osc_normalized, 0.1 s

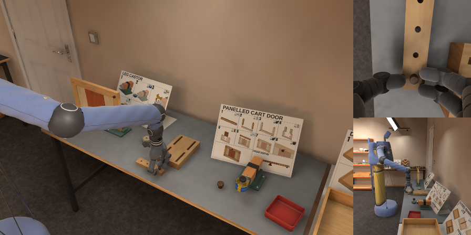R 792 -633 24, 4 1 -100, 95 30 4, 20, tips 0 -22 158, 15 21 160, -15 21 160. Base. Camera 125 -1596 1101, 53 65 -54, 77 -64 -2

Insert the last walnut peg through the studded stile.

[-0.005, 0.001, -0.003, 0.001, 0.001, -0.007, 0.85, 0.000, 0.000, 0.000, 0.000, 0.000, 0.000, 0.000, 0.000, 0.000, 0.000, 0.000, 0.000]
